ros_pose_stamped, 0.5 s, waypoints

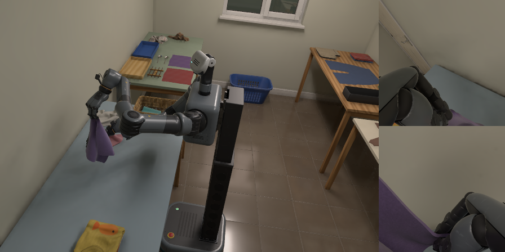R 655 139 958, 21 85 -48, 97 -24 0, 0, tips 16 40 123, 24 52 125, 6 43 122, -13 47 121. L 599 163 1198, 15 -6 -99, -35 -94 0, 0, tips 12 -40 122, 23 -42 122, 6 -54 127, -13 -47 121. Base. Camera -18 1423 2098, 7 -82 -57, -98 -15 9
right_pose: {position: {x: 0.6546, y: 0.1391, z: 0.9582}, orientation: {x: -0.676, y: -0.532, z: -0.401, w: 0.315}}
right_gripper: {position: 0.0000}
right_thumb: {thumb_x: 0.0163, thumb_y: 0.0401, thumb_z: 0.1231}
right_index: {index_x: 0.0239, index_y: 0.0516, index_z: 0.1253}
right_middle: {middle_x: 0.0056, middle_y: 0.0431, middle_z: 0.1224}
right_ring: {ring_x: -0.0126, ring_y: 0.0471, ring_z: 0.1211}
left_pose: {position: {x: 0.5994, y: 0.1630, z: 1.1982}, orientation: {x: 0.981, y: -0.178, z: 0.080, w: 0.016}}
left_gripper: {position: 0.0000}
left_thumb: {thumb_x: 0.0122, thumb_y: -0.0404, thumb_z: 0.1223}
left_index: {index_x: 0.0230, index_y: -0.0417, index_z: 0.1217}
left_middle: {middle_x: 0.0056, middle_y: -0.0540, middle_z: 0.1272}
left_ring: {ring_x: -0.0126, ring_y: -0.0473, ring_z: 0.1212}
base: {forward: 0.0000, left: 0.0000, turn_left: 0.000}

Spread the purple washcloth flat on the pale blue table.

right_pose: {position: {x: 0.6410, y: 0.1213, z: 0.9712}, orientation: {x: -0.689, y: -0.561, z: -0.355, w: 0.291}}
right_gripper: {position: 0.0003}
right_thumb: {thumb_x: 0.0209, thumb_y: 0.0681, thumb_z: 0.1092}
right_index: {index_x: 0.0219, index_y: 0.0318, index_z: 0.1163}
right_middle: {middle_x: 0.0056, middle_y: 0.0389, middle_z: 0.1200}
right_ring: {ring_x: -0.0130, ring_y: 0.0470, ring_z: 0.1211}
left_pose: {position: {x: 0.5873, y: 0.1864, z: 1.2032}, orientation: {x: 0.965, y: -0.245, z: 0.082, w: 0.037}}
left_gripper: {position: 0.0005}
left_thumb: {thumb_x: 0.0203, thumb_y: -0.0668, thumb_z: 0.1103}
left_index: {index_x: 0.0217, index_y: -0.0308, index_z: 0.1157}
left_middle: {middle_x: 0.0056, middle_y: -0.0395, middle_z: 0.1193}
left_ring: {ring_x: -0.0131, ring_y: -0.0471, ring_z: 0.1212}
base: {forward: -0.0001, left: -0.0001, turn_left: 0.000}
